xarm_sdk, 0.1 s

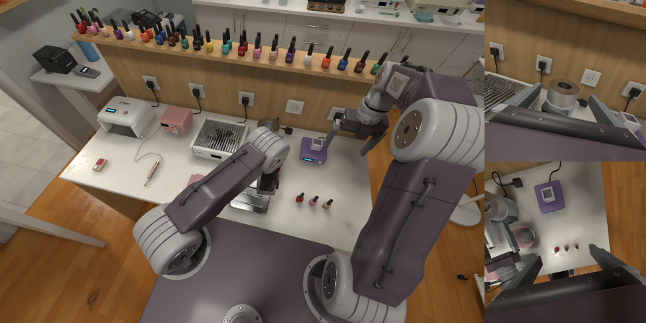R 487 -221 332, 0 0 -100, 0 -100 0, 110. L 587 46 182, 97 13 -18, 14 -99 1, 110. Camera 10 16 875, 52 13 -84, 25 -97 0
right.set_servo_cartesian([486.9, -220.6, 332.2, -180.0, 0.2, 0.0])
right.set_gripper_position(850)
left.set_servo_cartesian([586.6, 45.7, 182.3, 176.7, -79.4, 11.1])
left.set_gripper_position(850)

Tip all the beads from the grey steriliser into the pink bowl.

right.set_servo_cartesian([487.2, -220.2, 332.3, -180.0, 0.1, 0.0])
left.set_servo_cartesian([580.4, 45.0, 189.1, 177.1, -79.7, 11.1])
